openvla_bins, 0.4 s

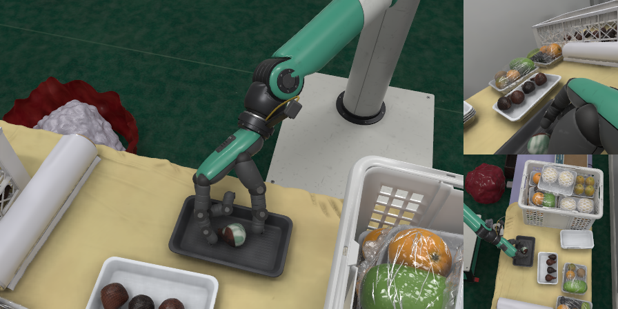R 3 126 803, 18 98 11, -97 19 -14, 38, tips 22 17 154, 21 97 155, 9 54 93. Camera 750, 0 -60 -80

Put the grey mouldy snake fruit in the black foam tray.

124 85 101 128 128 128 92 128 126 128 128 131 128 128 128 128
